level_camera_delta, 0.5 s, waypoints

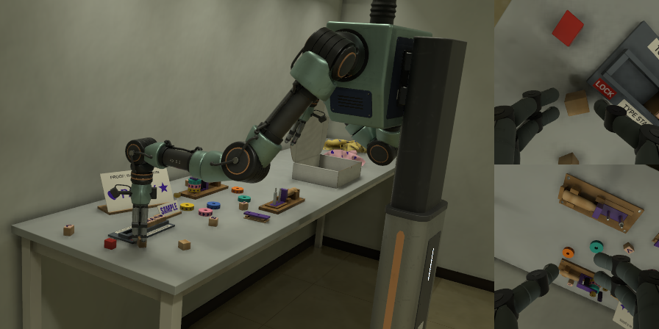R 187 325 1928, -30 91 30, -14 27 -95, 38, tips 0 -28 146, 12 27 147, -12 27 147. L -257 544 1425, 1 100 0, -15 0 99, 38, tips 0 28 145, 12 -27 147, -12 -27 147. Base. Camera 1346, 2 22 97, 100 -8 0

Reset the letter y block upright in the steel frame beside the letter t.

R500500500500500500501t500500500i500500500m500500500 L500515501500500500490t500494500i500506500m500505500 B500500500
